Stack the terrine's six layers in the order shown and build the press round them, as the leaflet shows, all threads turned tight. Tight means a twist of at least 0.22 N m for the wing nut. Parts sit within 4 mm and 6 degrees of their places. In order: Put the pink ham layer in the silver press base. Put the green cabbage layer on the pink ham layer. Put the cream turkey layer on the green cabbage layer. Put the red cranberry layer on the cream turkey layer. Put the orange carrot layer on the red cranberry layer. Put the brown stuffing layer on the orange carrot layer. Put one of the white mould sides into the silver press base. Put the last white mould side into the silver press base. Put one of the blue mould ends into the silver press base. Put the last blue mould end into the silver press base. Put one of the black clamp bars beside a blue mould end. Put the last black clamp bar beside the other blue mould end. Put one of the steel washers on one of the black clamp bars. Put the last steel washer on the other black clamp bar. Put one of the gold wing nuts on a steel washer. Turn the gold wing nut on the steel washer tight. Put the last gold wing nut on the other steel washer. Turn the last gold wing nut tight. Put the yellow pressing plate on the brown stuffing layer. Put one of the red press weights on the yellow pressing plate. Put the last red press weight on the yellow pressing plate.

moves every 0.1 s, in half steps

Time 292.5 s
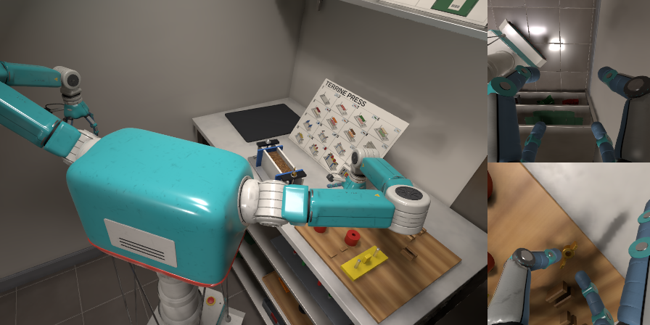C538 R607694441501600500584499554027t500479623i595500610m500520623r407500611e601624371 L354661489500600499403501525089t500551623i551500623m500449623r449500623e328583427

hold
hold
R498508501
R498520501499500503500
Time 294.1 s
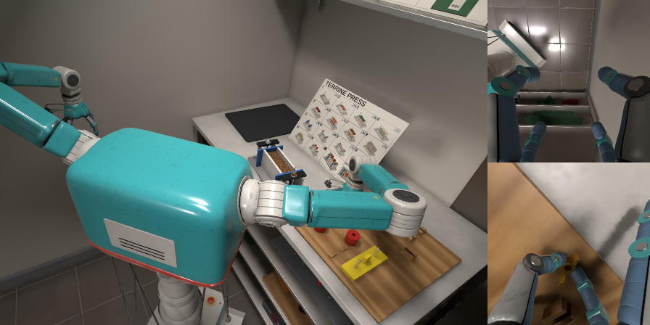C538 R607701441500600500584501554012t500487624i595500610m500512624r407500612e602628372 L354661489500600499403501525089t500551623i551500623m500449623r449500623e328583427

Rt500509494i496500503m500486491r502500501
R500496500i494500505r504500503
R500482500i494500504m500488493r504500503
R499466503i495500504m500488494r503500502
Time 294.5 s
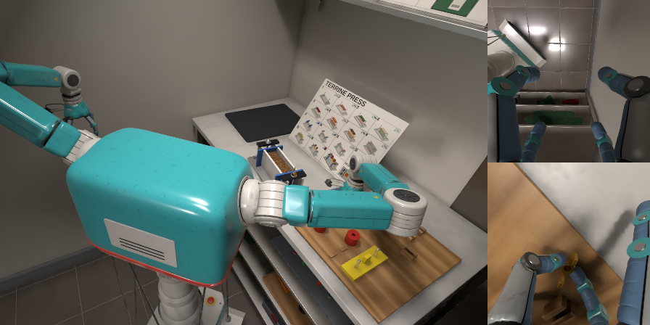C538 R607700441500600500584501554011t500487623i590500614m500511623r413500616e602628372 L354661489500600499403501525089t500551623i551500623m500449623r449500623e328583427

R489456514i494500504
R474454533500498500500i494500504
R458456559500492500500e504512552
R444458580500488500500
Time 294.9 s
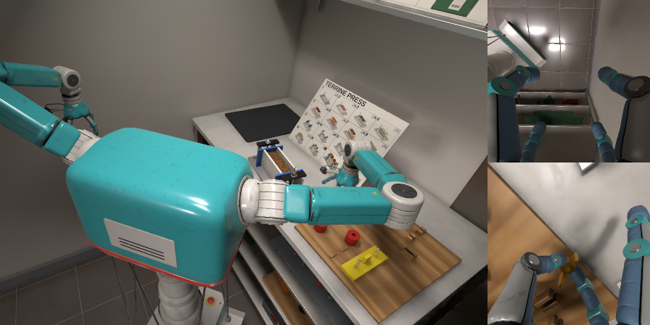C538 R600690451500600500582501557011t500487623i583500619m500511623r417500619e602628377 L354661489500600499403501525089t500551623i551500623m500449623r449500623e328583427

R435460593500488500500i497500501r498500499
R432464595500490500500
R429462594500490500500i497500501
R427462591500488500500i496500502
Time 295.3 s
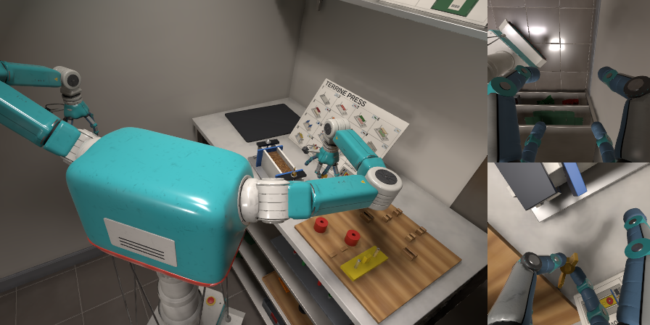C538 R585682471499600499577501563011t500487623i580500620m500511623r416500618e599633398 L354661489500600499403501525089t500551623i551500623m500449623r449500623e328583427

R424462588502488499500
R420462586502490499500i496500502
R416460583500490500500
R415462579500490500500
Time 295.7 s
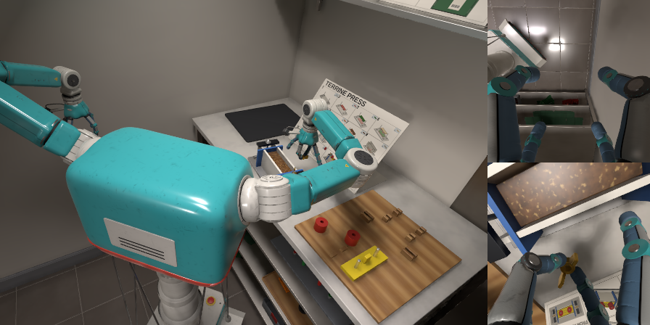C538 R568675490499600499572501569011t500487622i576500622m500511623r416500618e590633420 L354661490500600499403501525089t500551623i551500623m500449623r449500623e328583427

R411462577502488499500
R409462573502488499500
R408462571500490500500
R409466569500490500500
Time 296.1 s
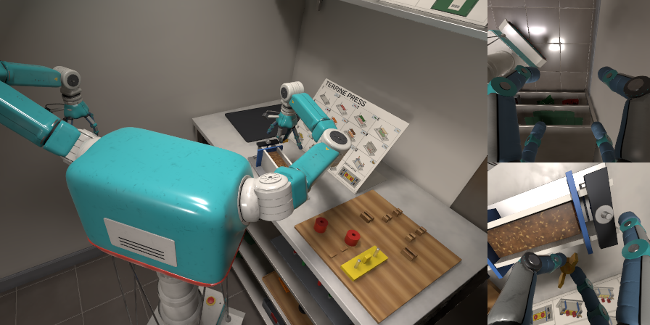C538 R548667506500600499566501575011t500487622i575500622m500511623r416500618e575629439 L354661490500600499403501525089t500551623i551500623m500449623r449500623e328583427

R419478561502490499500
R435492549502492499500
R464510527
R488524508
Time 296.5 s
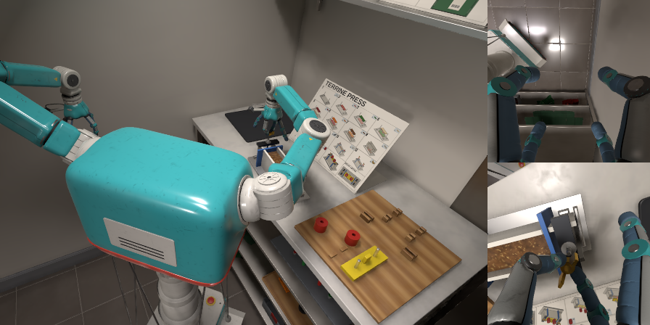C538 R537668515500600500563500578011t500487622i575500622m500511623r416500618e561626449 L354661490500600499403501525089t500551623i551500623m500449623r449500623e328583427

R500518500
R502504499
hold
R501498497
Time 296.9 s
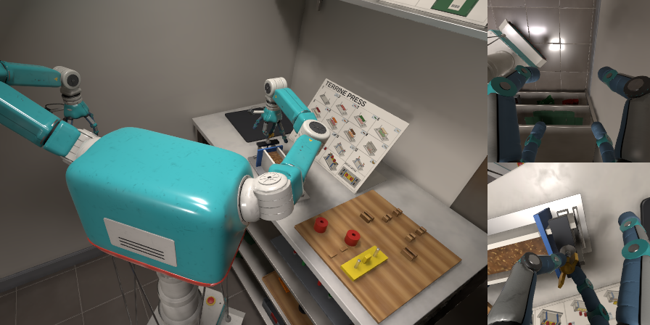C538 R537669515500600500563500578011t500487622i575500622m500511623r416500618e561628449 L354661490500600499403501525089t500551623i551500623m500449623r449500623e328583427

hold
R499502498
R499504498498500501500
R499506498
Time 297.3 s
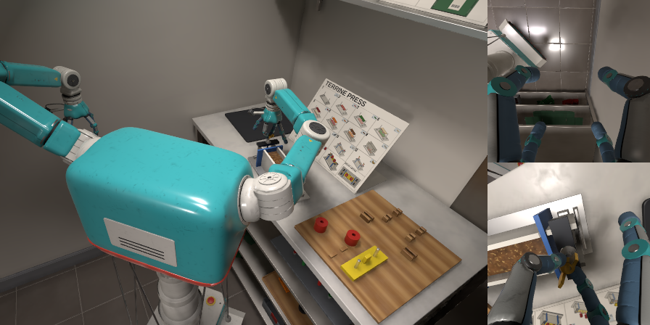C538 R537670515500600499563501578011t500487622i575500622m500511623r416500618e561628449 L354661490500600499403501525089t500551623i551500623m500449623r449500623e328583427

R500506500
R500506500
R499504498
R499504498
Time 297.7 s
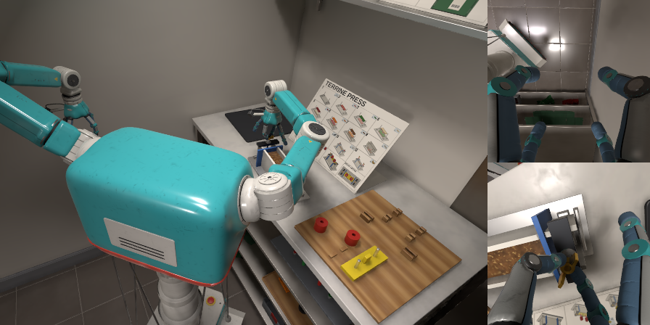C538 R537672515500600499563501578011t500487622i575500622m500511623r416500618e560629449 L354661490500600499403501525089t500551623i551500623m500449623r449500623e328583427

R499504498
hold
hold
hold
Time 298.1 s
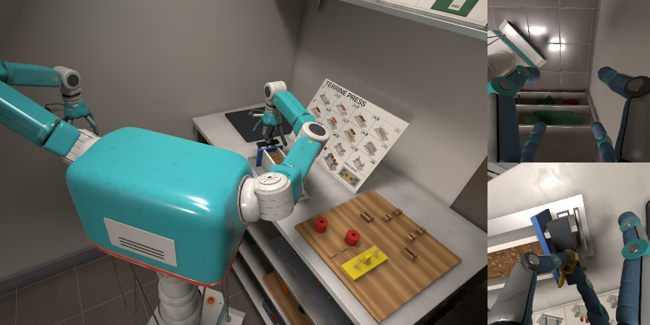C538 R537673515500600499563501578011t500487622i575500622m500511623r416500618e561630449 L354661490500600499403501525089t500551623i551500623m500449623r449500623e328583427

hold
hold
hold
R499496498
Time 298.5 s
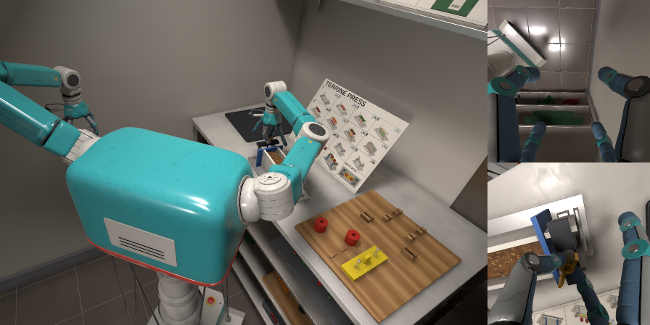C538 R537673515500600499563501578011t500487622i575500622m500511623r416500618e561630449 L354661490500600499403501525089t500551623i551500623m500449623r449500623e328583427

hold
hold
R499504498t500511494i501500499m500484491r499500499
R499510498t500518489i502500499m500475483
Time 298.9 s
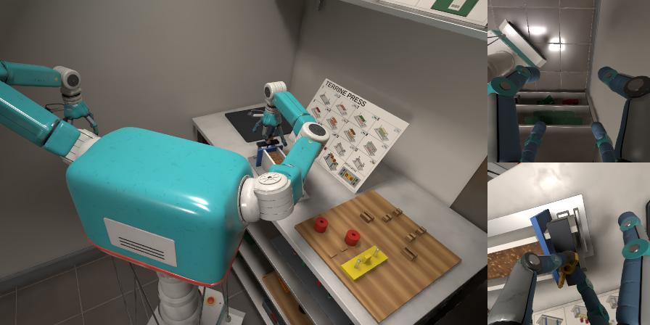C538 R537674515500600499563501578010t500487622i576500622m500511623r416500618e561630448 L354661490500600499403501525089t500551623i551500623m500449623r449500623e328583427

R499508498t500521486i501500499m500471478
R499502498t500516491m500477485r498500499
Rt500505498i499500500m500492496r498500499
Rt500499500m500501500
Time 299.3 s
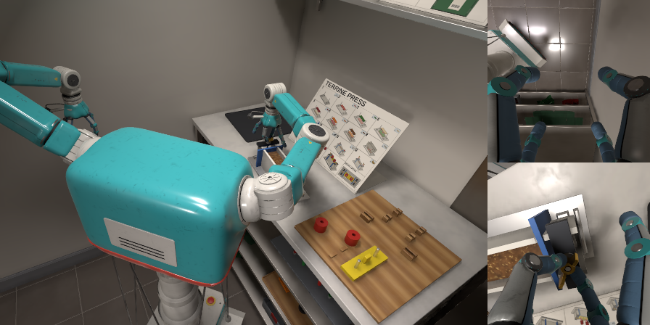C538 R537675515500600499563501578011t500488623i576500621m500512623r417500619e561631448 L354661490500600499403501525089t500551623i551500623m500449623r449500623e328583427

Rt500497500m500502500
R499498498499500498500t500496500m500503500
Rt500495500m500504500
Rt500488500i510500495m500514499r494500496
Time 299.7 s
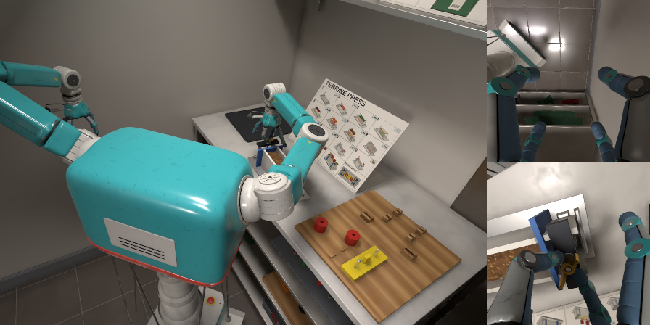C538 R537675515500600499563501578018t500484623i575500621m500515623r416500618e560630449 L354661490500600499403501525089t500551623i551500623m500449623r449500623e328583427

Rt500488501i512500494m500514500r492500494
Ri516500491m500511500r494500496
Rt500496500i512500492r496500497
Ri508500493r496500497
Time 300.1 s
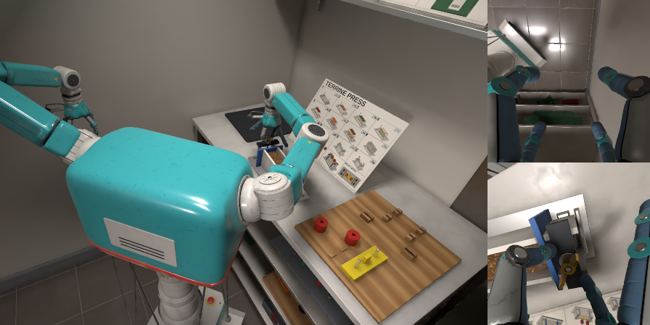C538 R537675515500600499563501578042t500472623i592500612m500528623r410500614e560630449 L354661490500600499403501525089t500551623i551500623m500449623r449500623e328583427

Ri504500496r496500496
R498496496i503500497r496500497
R495490491503500501500r497500497
R495484482
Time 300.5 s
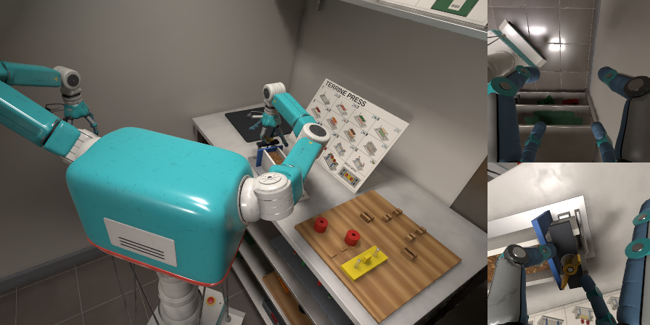C538 R536674515500600499563500578044t500472623i593500612m500529623r408500612e561630448 L354661490500600499403501525089t500551623i551500623m500449623r449500623e328583427

R505486470501498502500r497500497
R511494461500496500500
R505498457500494500500
R488498459
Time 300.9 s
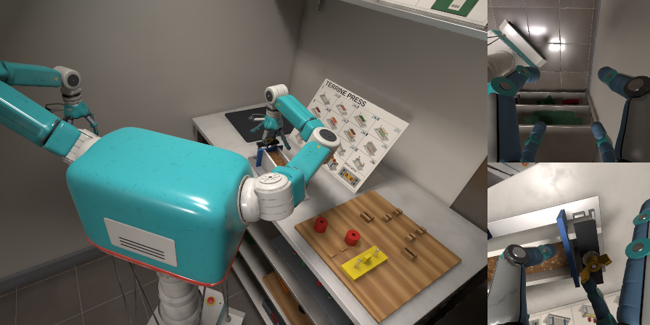C538 R537673506500600500560500580046t500472623i593500612m500532624r408500612e568631444 L354661490500600499403501525089t500551623i551500623m500449623r449500623e328583427

R472498467500496500500
R461496480500494500500m500496499
R457498499498494501500m500494499e482490514
R462498517498494501500e471486522
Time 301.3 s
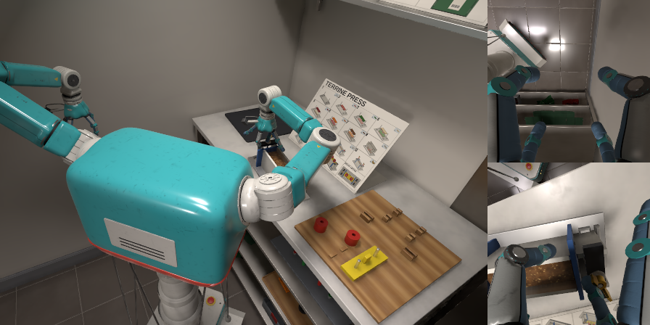C538 R530673504500600500558500582045t500472623i593500612m500531623r408500612e568631444 L354661489500600499403501525089t500551623i551500623m500449623r449500623e328583427

R474496533500494500500m500494499e463488525
R490498541
R512500541500496500500
R528500533500494500500m500502501
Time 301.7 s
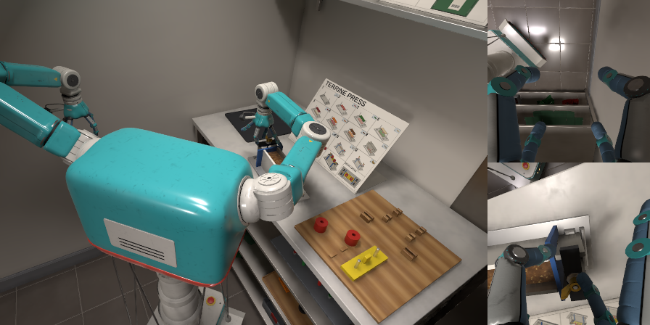C538 R529673512500600500555500584037t500472623i593500612m500522621r408500612e561629448 L354661489500600499403501525089t500551623i551500623m500449623r449500623e328583427

R540500518500494500500m500505501
R545500500500494500500m500507502
R542500481500496500500m500508502
R532500466500496500500m500508502
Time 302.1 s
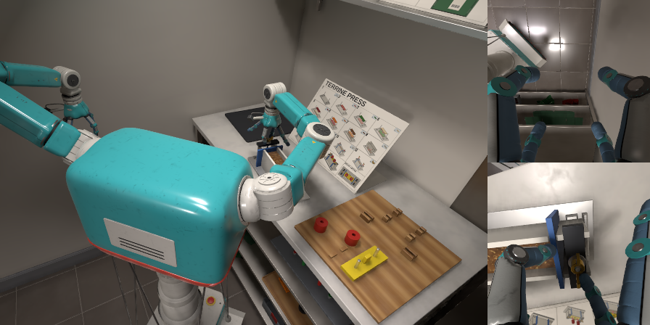C538 R537673511500600500551500586043t500472623i593500612m500528623r408500612e564629446 L354661490500600499403501525089t500551623i551500623m500449623r449500623e328583427

R516498456500496500500m500506501
R496498453500496500500
R476498463500496500500m500499500
R463496476500496500500m500496499
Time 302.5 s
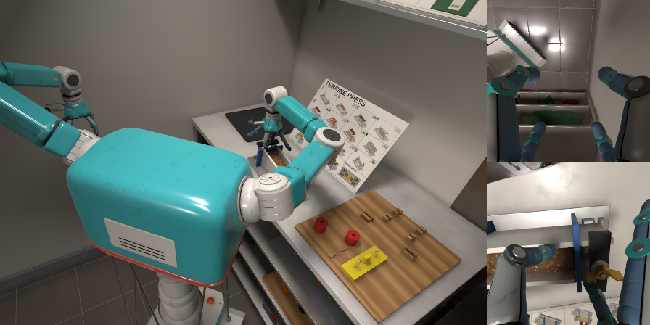C538 R535673503500600500548500588050t500472623i593500611m500536624r408500612e571630442 L354661490500600499403501525089t500551623i551500623m500449623r449500623e328583427

R458496497500494500500m500493499
R459498512500494500500m500492499
R470498529500494500500m500491499
R481498539500494500500m500492499
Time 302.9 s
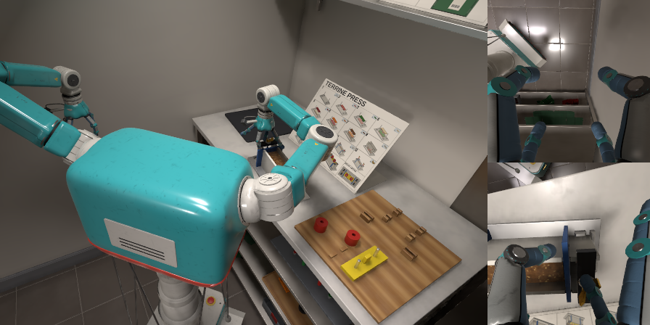C538 R529673506500600500545500589044t500472623i593500611m500529623r408500612e566629445 L354661489500600499403501525089t500551623i551500623m500449623r449500623e328583427

R503498541500494500500m500496499
R524500537500494500500
R539500523500494500500m500504501
R546500506500494500500m500506501
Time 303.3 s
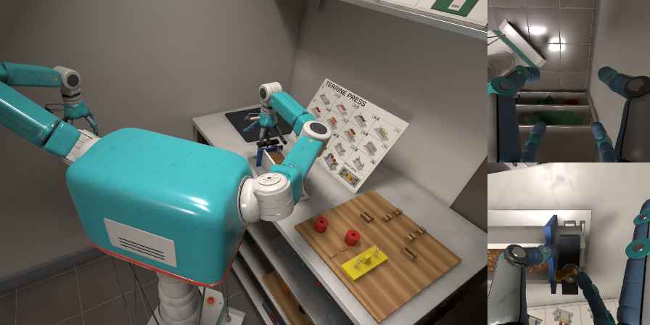C538 R533673513500600500541500591037t500472623i593500611m500522622r408500612e562628448 L354661490500600499403501525089t500551623i551500623m500449623r449500623e328583427

R543500487500496500500m500508502
R536498470500496500500m500508502
R521498458500496500500m500507501
R501498453500496500500m500502500
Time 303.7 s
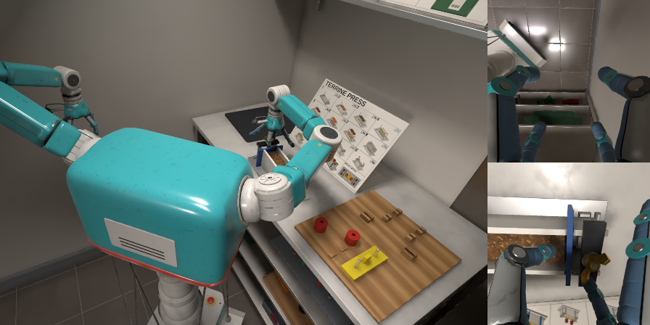C538 R539674507500600500537500593048t500472623i593500611m500533624r408500612e569629443 L354661490500600499403501525089t500551623i551500623m500449623r449500623e328583427

R479498459500496500500m500499500
R468496472500496500500m500496500
R460498491498494501500m500494499
R457498508498494501500m500492499
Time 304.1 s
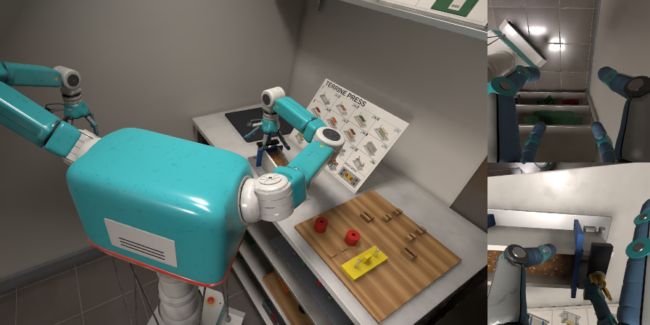C538 R534674503500600500535500594050t500472623i593500611m500535624r408500612e571629442 L354661490500600499403501525089t500551623i551500623m500449623r449500623e328583427

R465498524500494500500m500492498
R475498535500494500500m500492498
R494498541500494500500m500495499
R516500541500494500500
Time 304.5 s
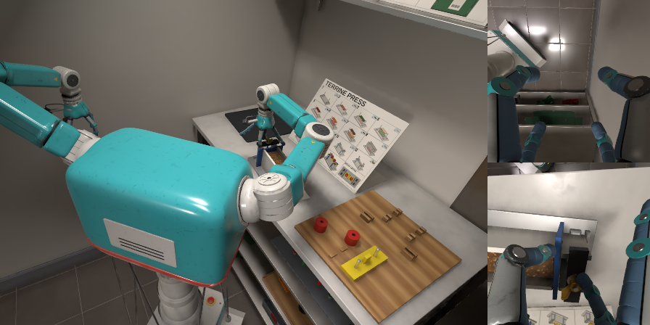C538 R529674509500600499532500595038t500472623i593500611m500523621r408500612e564629447 L354661489500600499403501525089t500551623i551500623m500449623r449500623e328583427

R535500529500494500500m500503501
R544500511500494500500m500506502
R545500491500496500500m500508502
R539498476500496500500m500509502
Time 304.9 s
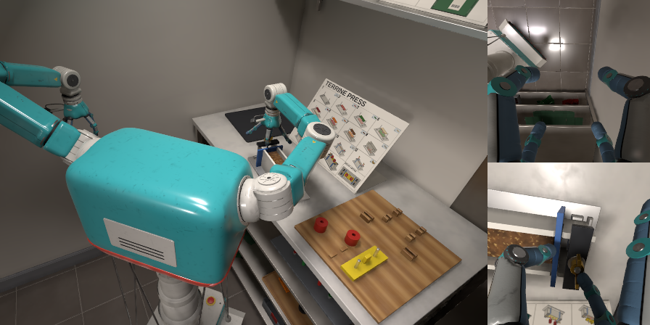C538 R538674511500600500527500596041t500472623i593500611m500526622r408500612e565628446 L354661490501600499403501525089t500551623i551500623m500449623r449500623e328583427

R527500461500496500500m500509502
R508498453500496500500m500503501
R487498457500496500500
R470496468500496500500m500496500
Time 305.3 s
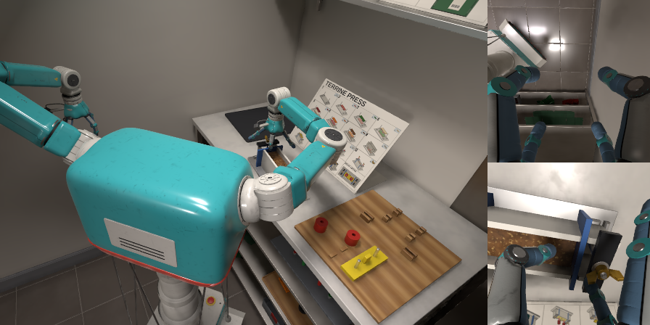C538 R538674503500600500524500597051t500472623i593500611m500536625r408500612e572629441 L354661490500600499403501525089t500551623i551500623m500449623r449500623e328583427

R459498485500494500500m500494499e492508506
R456498502500494500500m500492499e478506518
R463498521500494500500m500492498e466504526
R472496534500494500500i503500497m500492498
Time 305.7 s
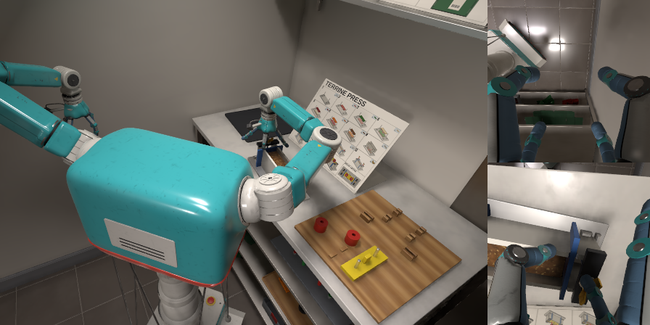C538 R531674505500600500520500598042t500472623i593500611m500527623r408500612e569630443 L354661489500600499403500525089t500551623i551500623m500449623r449500623e328583427

R490498541500494500500
R510500542500494500500
R529502530500494500500m500503501
R540500518500494500500m500506502
